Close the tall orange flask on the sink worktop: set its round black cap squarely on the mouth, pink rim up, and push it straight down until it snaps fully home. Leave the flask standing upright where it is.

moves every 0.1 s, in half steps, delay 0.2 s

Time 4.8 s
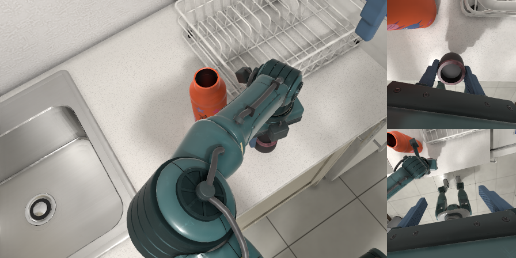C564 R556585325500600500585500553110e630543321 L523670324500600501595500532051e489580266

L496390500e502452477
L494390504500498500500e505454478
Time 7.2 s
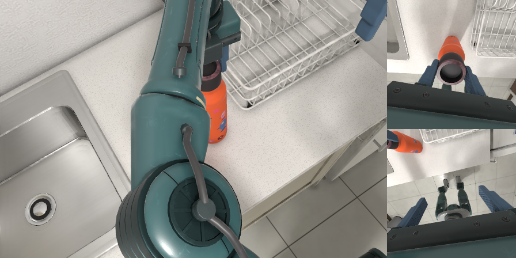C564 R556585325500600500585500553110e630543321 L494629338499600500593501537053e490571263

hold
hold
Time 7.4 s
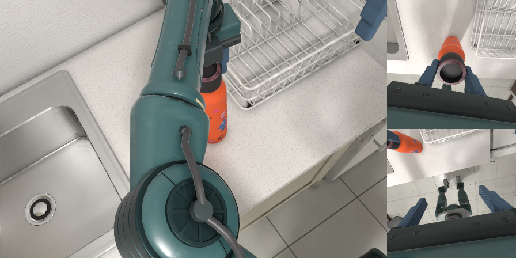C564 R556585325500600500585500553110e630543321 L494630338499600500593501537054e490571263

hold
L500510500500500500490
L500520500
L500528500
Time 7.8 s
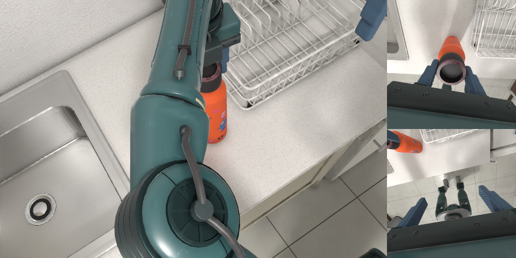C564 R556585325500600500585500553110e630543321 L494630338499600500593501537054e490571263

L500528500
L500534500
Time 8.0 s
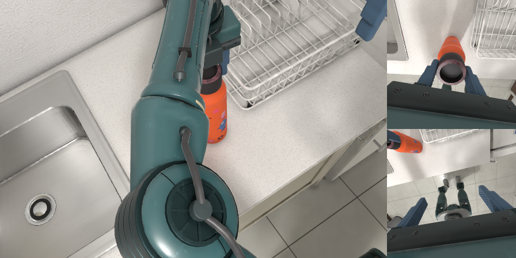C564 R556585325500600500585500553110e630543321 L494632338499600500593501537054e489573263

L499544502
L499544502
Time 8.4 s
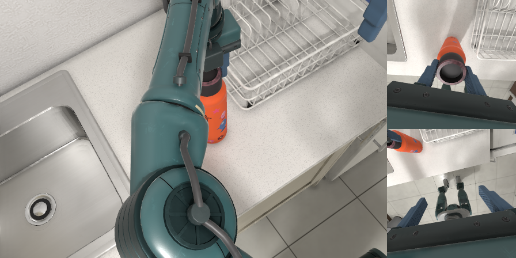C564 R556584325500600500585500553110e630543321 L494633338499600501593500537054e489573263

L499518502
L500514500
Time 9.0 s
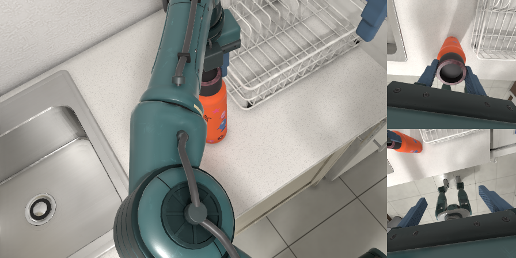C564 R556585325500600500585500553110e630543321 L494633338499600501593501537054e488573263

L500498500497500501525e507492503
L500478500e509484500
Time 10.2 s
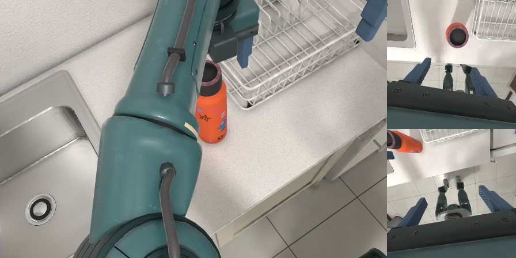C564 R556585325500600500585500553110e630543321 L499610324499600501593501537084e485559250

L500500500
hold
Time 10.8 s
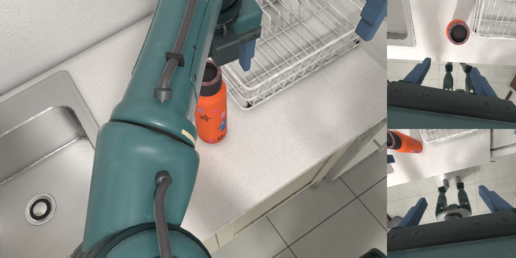C564 R556585325500600500585500553110e630543321 L499610324499600500593501537084e485559250

hold
hold
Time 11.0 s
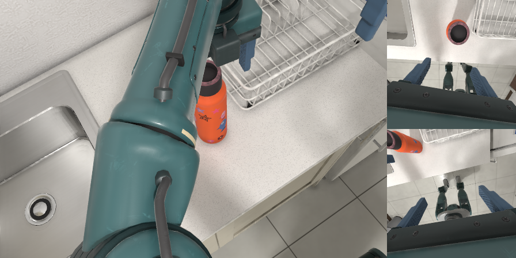C564 R556585325500600500585500553110e630543321 L499610324499600500593501537084e485559250

hold
hold
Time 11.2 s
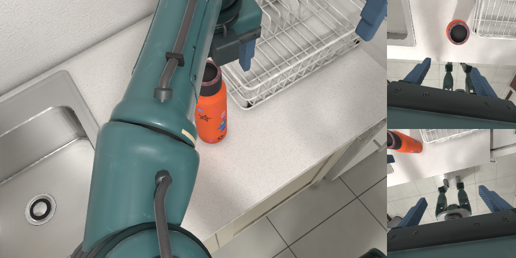C564 R556585325500600500585500553110e630543321 L499610324499600500593501537084e485559250

done
